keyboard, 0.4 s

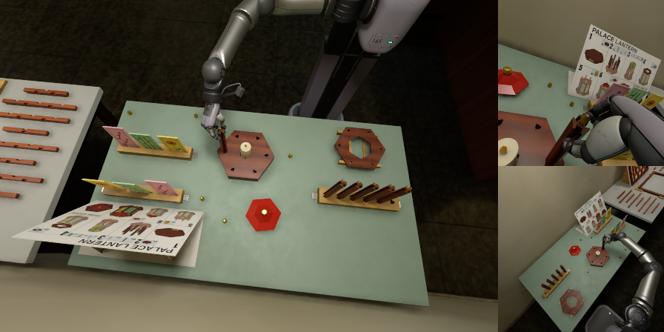R -89 684 380, 31 93 -20, -57 1 -82, 9, tips 13 25 104, 13 54 105, 5 38 52, -9 36 47. Base. Camera 865, 1 93 36, 100 -1 0

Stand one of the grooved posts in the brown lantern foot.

> a1 f8 w1 x9
